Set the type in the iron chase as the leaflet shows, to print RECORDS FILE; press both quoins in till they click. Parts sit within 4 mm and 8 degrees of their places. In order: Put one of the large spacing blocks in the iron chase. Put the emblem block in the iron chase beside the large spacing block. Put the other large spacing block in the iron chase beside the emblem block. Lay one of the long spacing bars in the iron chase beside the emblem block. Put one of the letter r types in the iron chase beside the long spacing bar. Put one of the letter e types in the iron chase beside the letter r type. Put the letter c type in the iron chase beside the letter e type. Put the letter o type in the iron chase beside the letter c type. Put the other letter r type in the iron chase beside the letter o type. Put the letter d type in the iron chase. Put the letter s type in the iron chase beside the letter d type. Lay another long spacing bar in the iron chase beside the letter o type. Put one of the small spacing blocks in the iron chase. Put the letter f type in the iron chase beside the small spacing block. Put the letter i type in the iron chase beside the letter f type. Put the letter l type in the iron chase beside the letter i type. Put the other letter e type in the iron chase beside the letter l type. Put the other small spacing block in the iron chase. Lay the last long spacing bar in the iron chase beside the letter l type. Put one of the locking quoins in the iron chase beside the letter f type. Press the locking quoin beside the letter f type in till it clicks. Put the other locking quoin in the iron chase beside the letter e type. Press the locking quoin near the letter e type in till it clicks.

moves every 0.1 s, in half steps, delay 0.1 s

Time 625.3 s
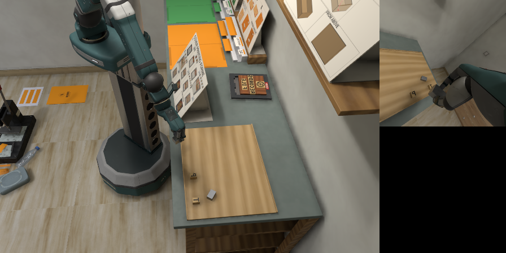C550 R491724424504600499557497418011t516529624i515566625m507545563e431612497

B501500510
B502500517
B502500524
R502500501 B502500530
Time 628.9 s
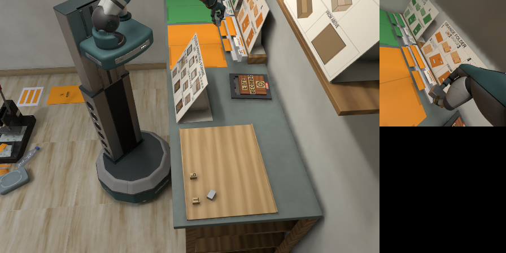C550 R543724631501600503584497554011t516529624i515566625m507545563e467612574

hold
R498498499
hold
hold
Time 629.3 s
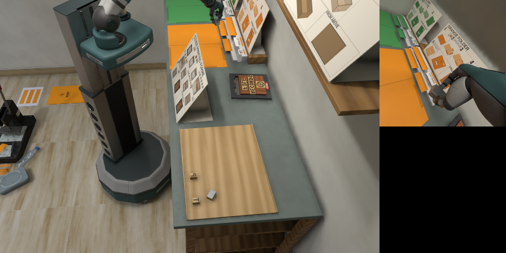C550 R542724634501600503583497556011t516529624i515566625m507545563e467612575

hold
R502504494500502500500
R516524460500508500500
R529546424500516500500
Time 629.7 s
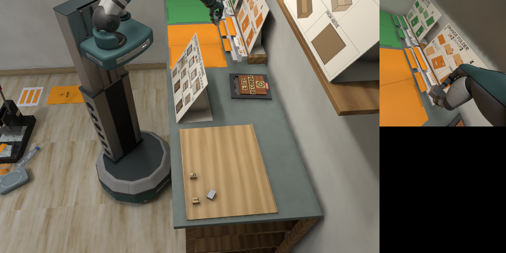C550 R542724633501600503583497556011t516529624i515566625m507545563e467612575

R535558406501520503500
R537560403501520503500
R537560403500520500500
R536560402500520500500
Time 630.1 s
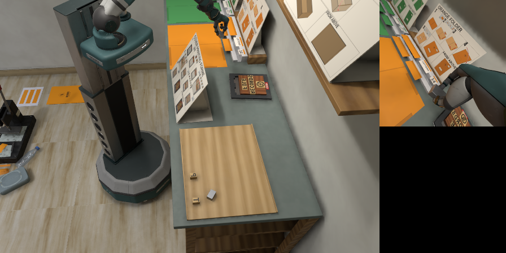C550 R549735615500600504590498544011t516529624i515566625m507545563e474616570

R536560402500520500500
R539558401500520500500
R539558401500520500500
R537558403501520503500
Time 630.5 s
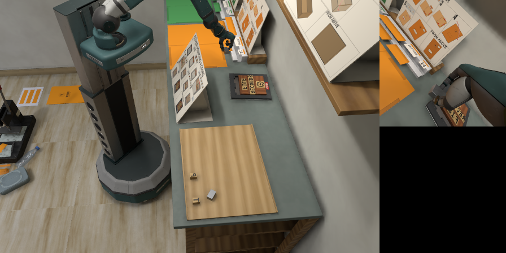C550 R557749595500600504595498530011t516529624i515566625m507545563e483624563

R536560402501520503500
R537558400500520500500
R537558400501520498500
R535558404500520500500
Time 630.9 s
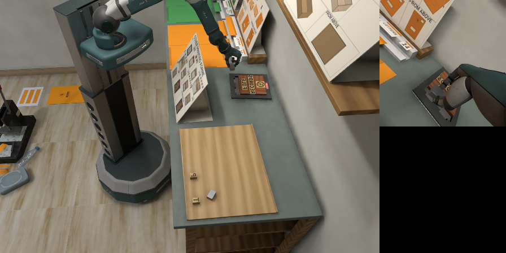C550 R565761575499600505599500515011t516529624i515566625m507545563e491634554

R532560416500518500500
R525556433500514500500
R513534461
R502510485
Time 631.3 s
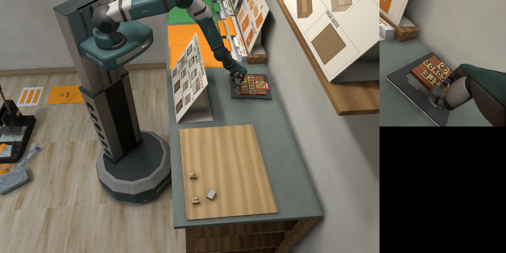C550 R571774558499600506600501503011t516529624i515566625m507545563e497647546

hold
hold
hold
hold
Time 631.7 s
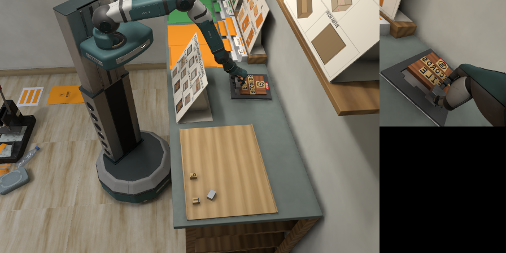C550 R572776556500600505600500502011t516529624i515566625m507545563e497648545

hold
R500498500
R503498499
hold
hold
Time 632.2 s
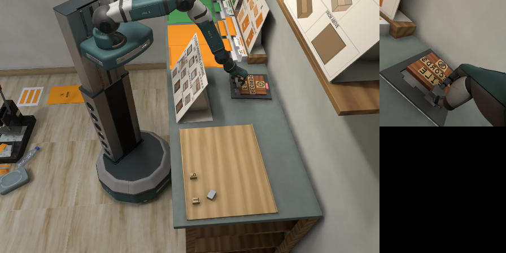C550 R572775556500600505600500502011t516529624i515566625m507545563e497648545

hold
R498508499502502501500
R498516499503504499500
R498518499503504499500
R500516500503504499500
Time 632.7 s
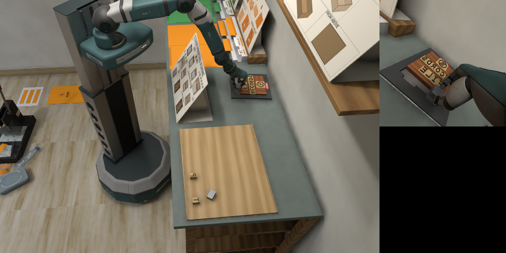C550 R572778556500600506600500500011t516529624i515566625m507545563e498650545

R503510499
R503508499
R503506499
R503506499
